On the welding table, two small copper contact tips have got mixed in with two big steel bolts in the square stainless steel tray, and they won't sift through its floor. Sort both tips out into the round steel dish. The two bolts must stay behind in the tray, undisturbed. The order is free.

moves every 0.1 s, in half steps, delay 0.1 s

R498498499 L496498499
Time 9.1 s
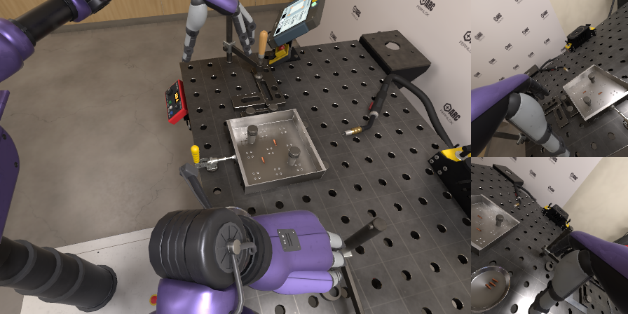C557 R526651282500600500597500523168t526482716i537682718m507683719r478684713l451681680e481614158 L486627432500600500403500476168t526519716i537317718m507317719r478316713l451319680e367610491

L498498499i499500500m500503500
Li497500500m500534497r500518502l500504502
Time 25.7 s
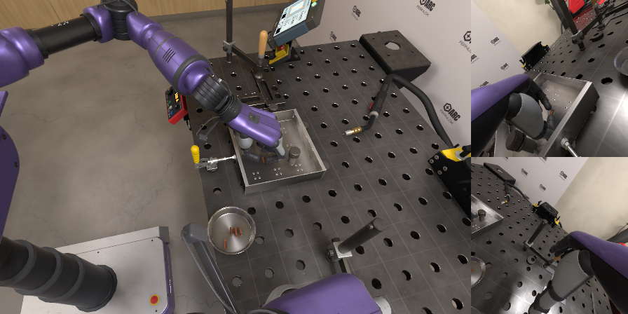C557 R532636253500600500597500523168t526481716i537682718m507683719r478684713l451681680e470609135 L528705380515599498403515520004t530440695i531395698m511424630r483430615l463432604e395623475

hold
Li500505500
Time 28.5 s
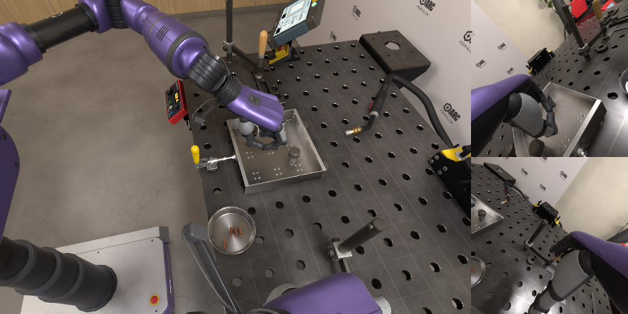C557 R532636253500600500597500523168t526481716i537682718m507683719r478684713l451681680e470609135 L527680379516599497403516517000t529432695i532407698m512422613r482426601l462428591e396610475

L462440426500478514500e568466445
L455468412500472517500e581474430
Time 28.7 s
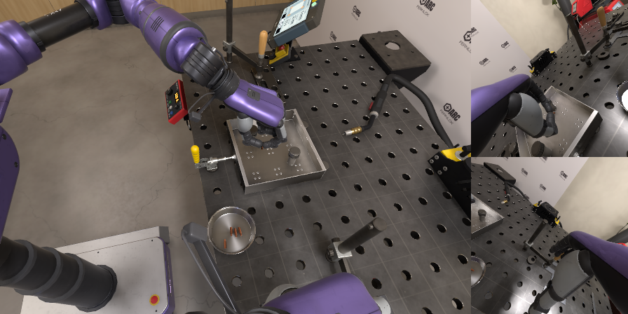C557 R532636253500600500597500523168t526481716i537682718m507683719r478684713l451681680e470608135 L523673371512599497401512508000t529432695i532407698m512422613r482426601l462428591e400606472

L449494402501468520500e590482419
L450502401501468520500e593484407
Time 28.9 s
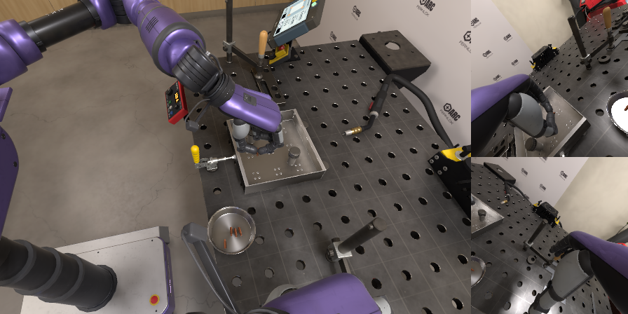C557 R532636253500600500597500523168t526481716i537682718m507683719r478684713l451681680e470608135 L518672361506600496400506496000t529432695i532407698m512422613r482426601l462428591e408604465

L449506402501470520500
L449504402501470520500
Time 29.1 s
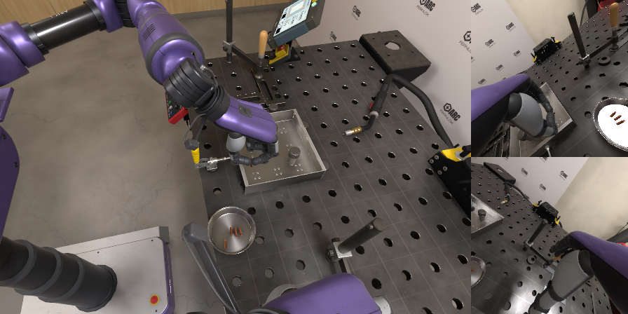C557 R532636253500600500597500523168t526481716i537682718m507683719r478684713l451681680e470609135 L512673351501600495401500483000t529432695i532407698m512422613r482426601l462428591e416602457

L449506402501470520500
L447506401501470520500e575498391
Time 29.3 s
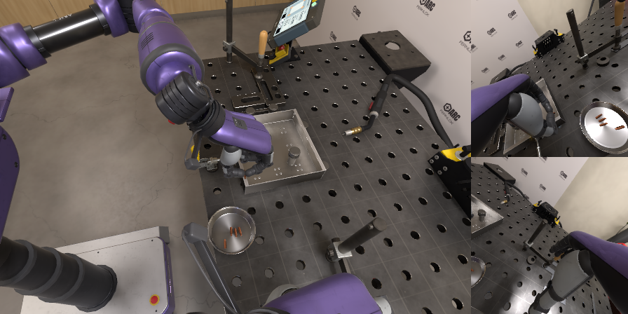C557 R532636253500600500597500523168t526481716i537682718m507683719r478684713l451681680e470608135 L507673341495600493405493471000t529432695i532407698m512422613r482426601l462428591e424602447

L447510401499470522500e568502391
L448514404501470520500e562508389
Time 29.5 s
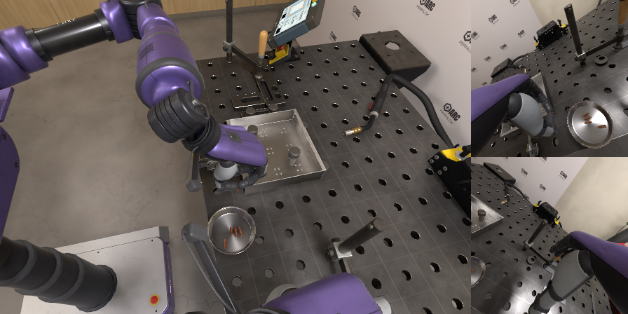C557 R532636253500600500597500523168t526481716i537682718m507683719r478684713l451681680e470609135 L501674330490599491410487459000t529432695i532407698m512422613r482426601l462428591e431601436

L452526412500476517500e550522403
L458542424501484513500e537526421
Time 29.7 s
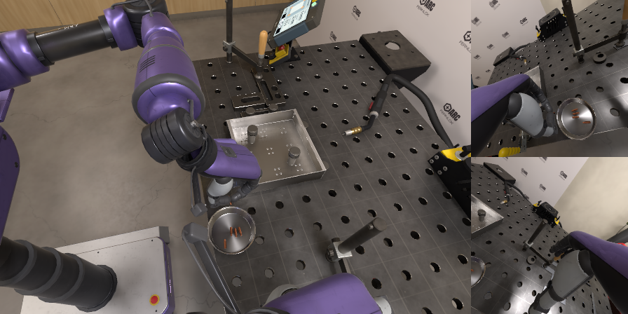C557 R532636253500600500597500523168t526481716i537682718m507683719r478684713l451681680e470608135 L496677321485598489416482450000t529432695i532407698m512422613r482426601l462428591e436602426

L468554445500490510500e523510447
L481552472e510502475
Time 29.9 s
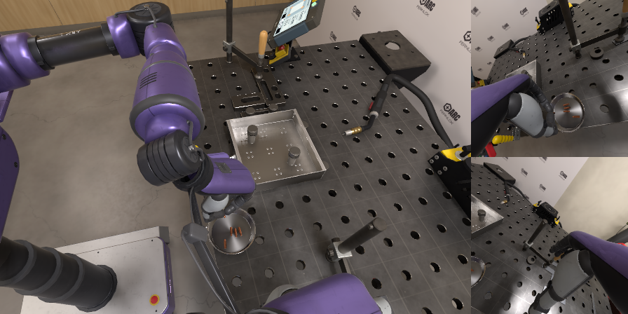C557 R532636253500600500597500523168t526481716i537682718m507683719r478684713l451681680e470608135 L492683315482598489419479446000t529432695i532407698m512422613r482426601l462428591e439602419

L491536489e503508492
L497516498
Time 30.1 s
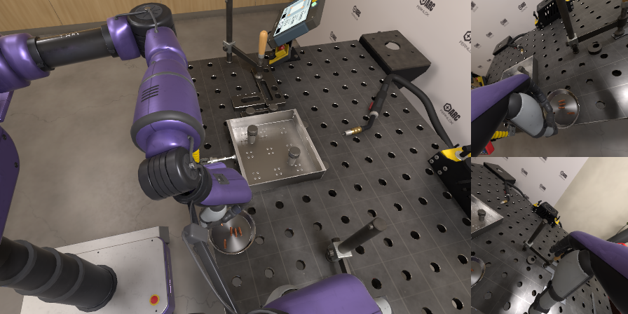C557 R532636253500600500597500523168t526481716i537682718m507683719r478684713l451681680e470608135 L491688313481598489419478446000t529432695i532407698m512422613r482426601l462428591e440602418

L498504499
Lt501496498i500503499
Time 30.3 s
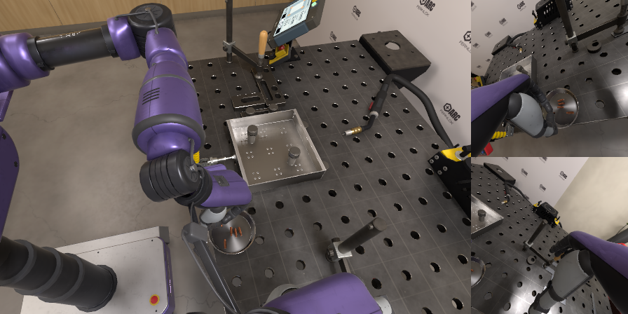C557 R532636253500600500597500523168t526481716i537682718m507683719r478684713l451681680e470608135 L491688313481598489419478446000t529432695i532407698m512422613r482426601l462428591e439602418

hold
hold
